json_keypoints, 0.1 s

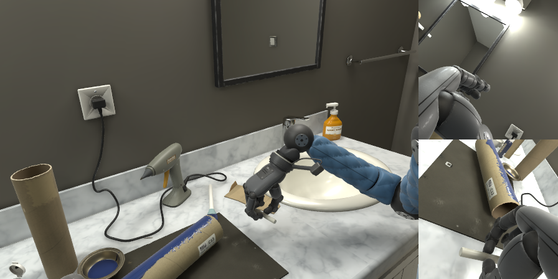R 348 -435 44, 0 0 -100, 89 46 0, 0, tips 17 34 108, 25 54 109, 6 44 66, -13 41 59. L 489 102 402, 8 -100 -3, -90 -6 -43, 96, tips 17 13 122, 29 -106 124, 6 -107 125, -18 -107 121. Camera 325 196 515, 21 -90 -37, -98 -21 -5
{"right": {"points": [348.2, -434.8, 164.0, 339.0, -439.6, 44.0, 356.7, -430.3, 44.0], "thumb": [17.0, 33.6, 107.6], "index": [24.6, 54.5, 108.8], "middle": [5.6, 44.3, 66.1], "ring": [-13.3, 41.0, 59.0]}, "left": {"points": [479.6, 221.6, 406.3, 436.9, 98.7, 377.4, 541.4, 105.4, 427.4], "thumb": [16.8, 12.6, 122.0], "index": [29.1, -105.9, 123.5], "middle": [5.6, -106.9, 124.6], "ring": [-18.0, -107.0, 121.0]}}

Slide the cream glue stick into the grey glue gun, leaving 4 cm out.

{"right": {"points": [358.3, -447.8, 196.1, 351.0, -451.6, 76.0, 368.9, -442.8, 76.3], "thumb": [17.8, 36.9, 106.2], "index": [24.7, 51.6, 107.2], "middle": [5.6, 44.3, 66.0], "ring": [-13.3, 41.4, 58.6]}, "left": {"points": [479.8, 221.6, 405.9, 437.1, 98.7, 377.0, 541.5, 105.4, 427.0]}}
